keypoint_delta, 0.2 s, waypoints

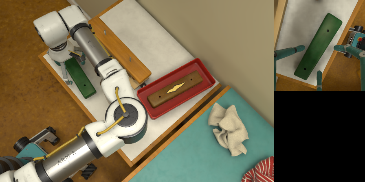R -226 963 419, 0 100 0, -83 0 -55, 91, tips 0 -52 199, 45 26 199, -45 26 200. Camera 1018, 3 94 33, 100 -3 0

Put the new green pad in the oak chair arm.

R500510501505501502497501497t500500500i500500500m500500500
